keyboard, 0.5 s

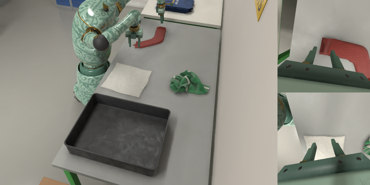R -21 892 1301, 1 100 1, 99 -1 -12, 49. L 212 984 1805, 13 99 -4, -20 -2 -98, 45. Base. Camera 1063, 1 72 69, 100 -1 0

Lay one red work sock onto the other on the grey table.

R> a5 r27 s63 e7 L> d1 r3 i2 j7 z3
